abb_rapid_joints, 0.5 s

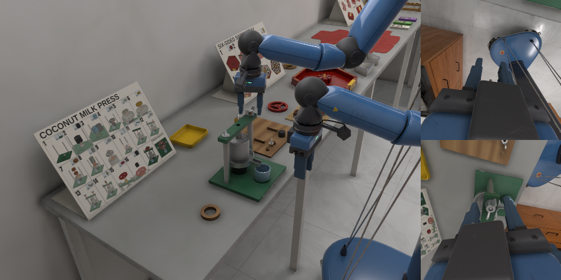R joints -18 23 84 0 -107 110, 548 -64 214, 0 0 -100, -100 4 0, 50. L joints -3 -8 118 0 -110 -20, 380 200 182, 0 0 -100, -40 -92 0, 34. Torso joints 831. Base. Camera 436 1015 788, 19 -82 -54, -98 -19 -6
T_ROB_R: MoveAbsJ [-18.0,23.4,84.2,0.0,-107.5,110.2], vmax, fine, tool0;
T_ROB_R: g_MoveTo 49.8;
T_ROB_L: MoveAbsJ [-3.1,-7.6,117.8,-0.2,-110.0,-20.3], vmax, fine, tool0;
T_ROB_L: g_MoveTo 34.2;
Set_torso [831.3];
Set_base [0.0,0.0,0.0];

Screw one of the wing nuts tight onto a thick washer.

T_ROB_R: MoveAbsJ [-17.9,23.4,84.0,0.0,-107.4,42.4], vmax, fine, tool0;
Set_base [0.0,-0.1,0.0];
